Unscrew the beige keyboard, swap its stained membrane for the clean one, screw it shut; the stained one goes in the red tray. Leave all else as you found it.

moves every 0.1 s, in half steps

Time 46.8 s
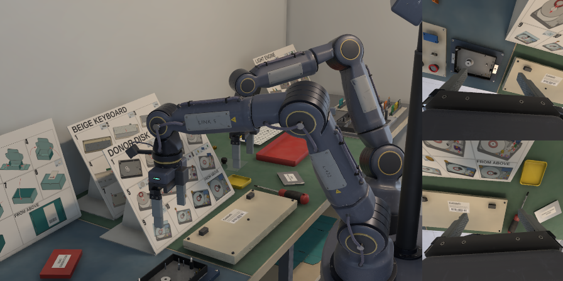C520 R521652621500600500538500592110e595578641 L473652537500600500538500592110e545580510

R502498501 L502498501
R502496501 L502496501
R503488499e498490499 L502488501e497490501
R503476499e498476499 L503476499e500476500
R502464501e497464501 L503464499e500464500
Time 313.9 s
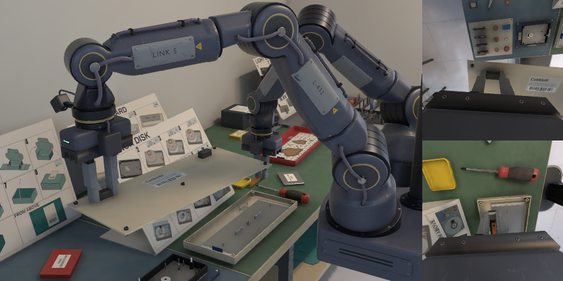C520 R533668622500600500583500445013e562551577 L451602459501600500569499572027e523537488

R463524476e480532477
R472532480e479534484
R480538486
R490542493
R498540499 L504496502
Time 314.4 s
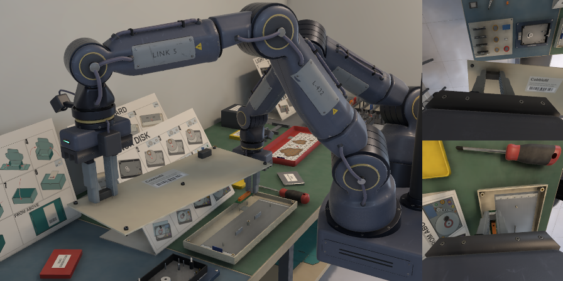C520 R527677618500600500583500445013e556559575 L451602459501600500569499572027e523537488

R502528501
R503512499
R502502501
hold
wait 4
R501500503
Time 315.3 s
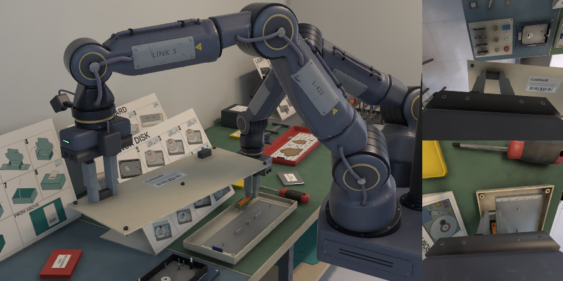C520 R527680619500600500583500445013e555562576 L451602459501600500569499572027e523537488

R500500504500502500500
R501502503
R504506502
R504508502
R502510501
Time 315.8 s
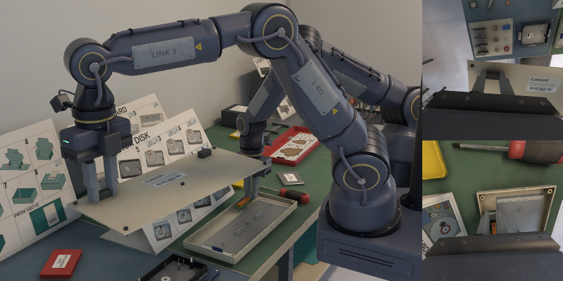C520 R527682619500600500583500444013e554563577 L451602459501600500569499572027e523537488

R503510499
R503512499
R503512499
R502508501
hold
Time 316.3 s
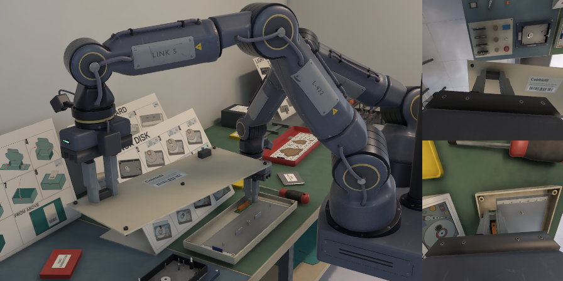C520 R527684619500600500583500444013e553564578 L451602459501600500569499572027e523537488

R502498501
hold
hold
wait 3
R502500501500500500510 L510510525
R502494501 L519524553501498498500
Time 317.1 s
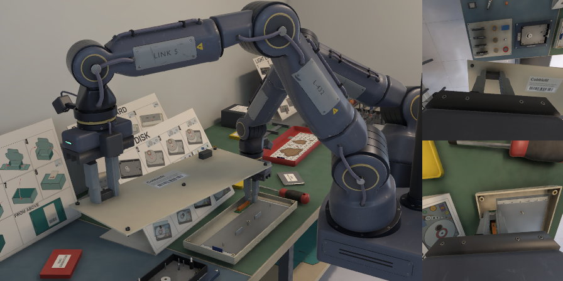C520 R527684619500600500583500444013e553565578 L452604462501600500569499573027e524537489

R504472502 L527540583
R504444500500496500500 L534548598501496498500
R505416489500472500500 L539556611501496498500
R508402484500444500500 L539558614501496498500
R509402480500428500500 L539560615502496496500
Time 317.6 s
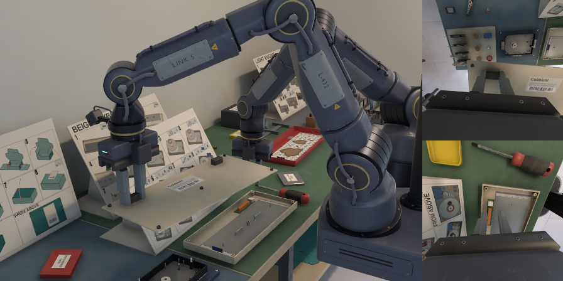C520 R527666617500600500595500469023e561553575 L460619490500600499566500575027e532531494

R510412478500422500500e559438492 L537558615502496496500
R508416477500420500500 L537558615501496498500
R510420478500422500500 L538556613501494498500
R511418476500420500500 L539558615
R512416475501420498500 L537560615503496499500e484510563
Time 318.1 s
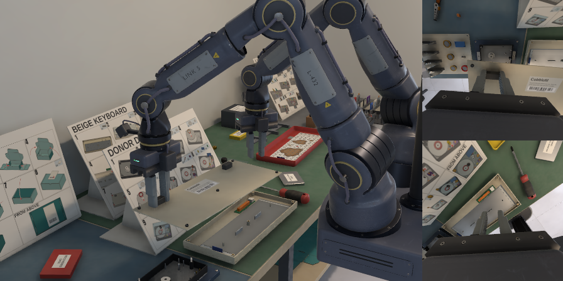C520 R529645611499600500594501535023e578536575 L468634517501600499562500578027e531531504

R510416474503422499500 L536560612503496499500
R510414474500422500500 L538564613501494498500
R511432476500438500500e551472513 L535564609501496498500
R510452478500454500500e537482506 L535568609503496499500
R507476486500474500500 L534570602503496499500
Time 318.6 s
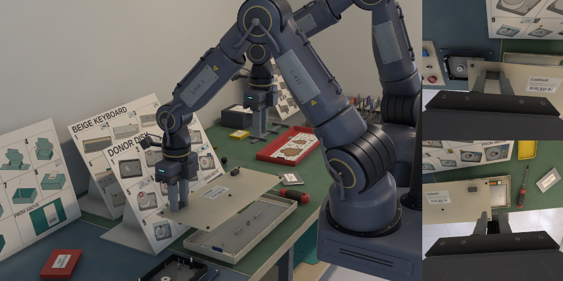C520 R532626604499600500554500584023e594527578 L478655549500600499557500582027e527537525

R504496495 L529566589
L522560570502498496500
R501502498 L518556555
L512550532503498499500
L508546517
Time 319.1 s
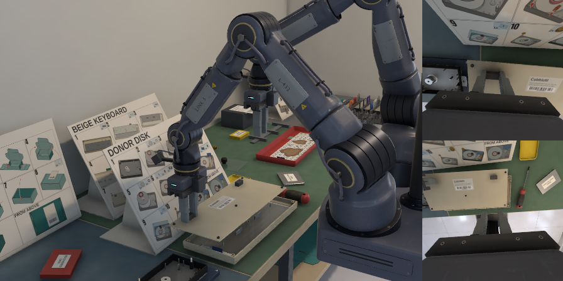C520 R531626604499600500553500585023e594527579 L482669564501600500556500583027e523548540

L505532504
L502514501
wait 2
L503496499
hold
L504498500
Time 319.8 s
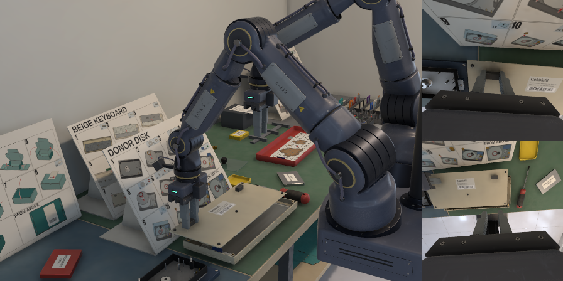C520 R532626604499600500554500584023e594527579 L483674565501600500556499583027e521551542

L522500501500498500500
L539504501500494500500
L547506502500494500500
L545506503500496500500
L528504502
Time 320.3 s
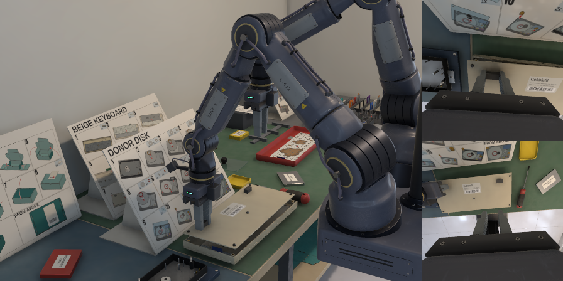C520 R532626604499600500554500584023e594527579 L492676565500600499552501585027e525549545

L511502501
L499500502501502498500
L499500502
L502502501
L503502499
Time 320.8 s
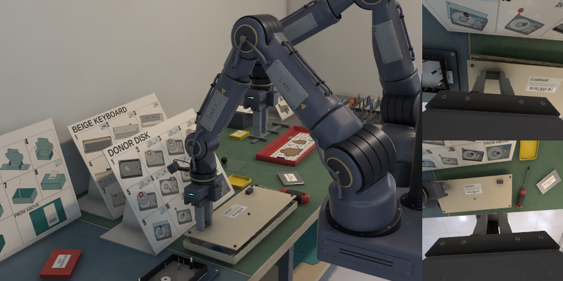C520 R531626604499600500554500584023e594527579 L492677566500600499553501585027e525550546

hold
hold
L502498501
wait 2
L503498499
L503496499
L505492498504498497500
L505492498
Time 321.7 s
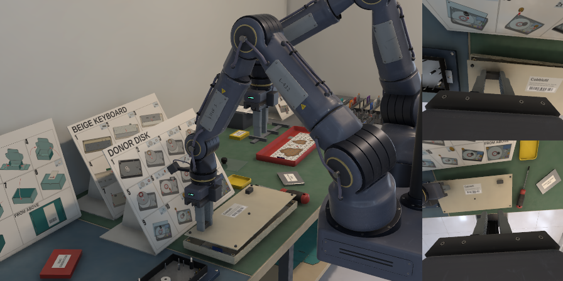C520 R532626604499600500554500584023e594527579 L492676566500600500552500585027e524549545

L503496499
L500500500501502498500
L499500502501504498500
L499502502
L502502501
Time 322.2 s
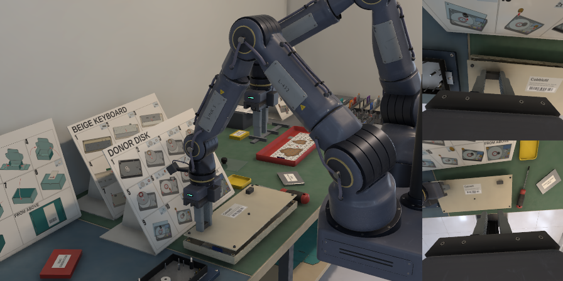C520 R531626604499600500554500584023e594527579 L492677566501600500554500584027e524550545

L503502499
hold
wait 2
L502498501
L501500503
L501502503501502498500
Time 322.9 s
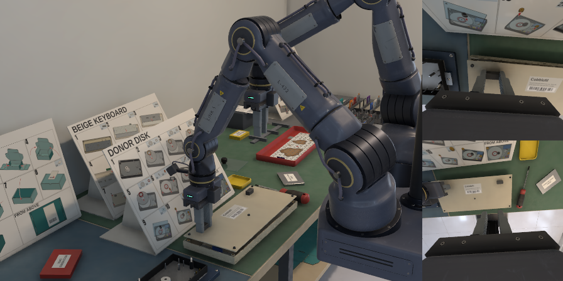C520 R532626604499600500554500584023e594527579 L491678566501600500554499584027e523550545

hold
L502500501
hold
L502500501
hold
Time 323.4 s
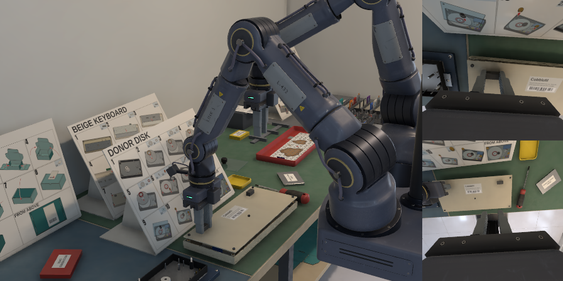C520 R532626604499600500554500584023e594527579 L491679566501600500555499584027e523551545

L500500500
L503500499
L503500499
L503500499
L504500502
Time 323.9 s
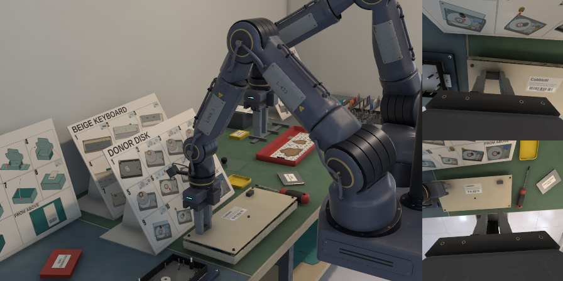C520 R532626604499600500554500584023e594527579 L491679566501600500555499584027e522552545

hold
L501498503
L498498499
L500498496
L503498495
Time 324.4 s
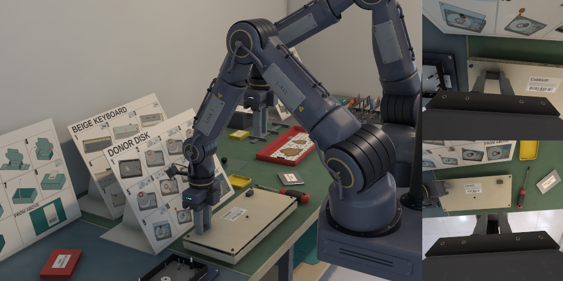C520 R531626604499600500554500584023e594527579 L491679566501600500555499584027e522552546

hold
L507498499
L504498500
L501496503
hold
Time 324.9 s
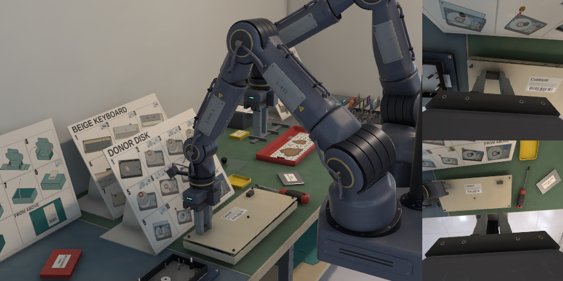C520 R532626604499600500554500584023e594527579 L491679566501600500555499584027e522552545

hold
hold
hold
hold
hold
